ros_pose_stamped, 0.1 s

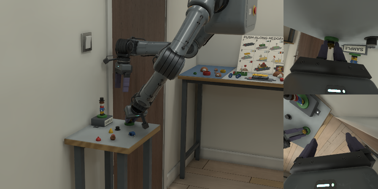R 527 26 149, 5 6 -100, 73 -68 0, 94. L 424 146 28, 55 -57 -61, 71 70 -1, 23. Camera -435 2007 633, 38 -89 -23, -92 -40 0
right_pose: {position: {x: 0.5268, y: 0.0259, z: 0.1493}, orientation: {x: -0.915, y: -0.401, z: -0.035, w: 0.015}}
right_gripper: {position: 0.0940}
left_pose: {position: {x: 0.4240, y: 0.1461, z: 0.0281}, orientation: {x: 0.346, y: 0.828, z: -0.175, w: 0.405}}
left_gripper: {position: 0.0229}

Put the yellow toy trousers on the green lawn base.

right_pose: {position: {x: 0.5269, y: 0.0258, z: 0.1494}, orientation: {x: -0.915, y: -0.401, z: -0.035, w: 0.015}}
left_pose: {position: {x: 0.4233, y: 0.1467, z: 0.0282}, orientation: {x: 0.346, y: 0.830, z: -0.173, w: 0.401}}
left_gripper: {position: 0.0130}
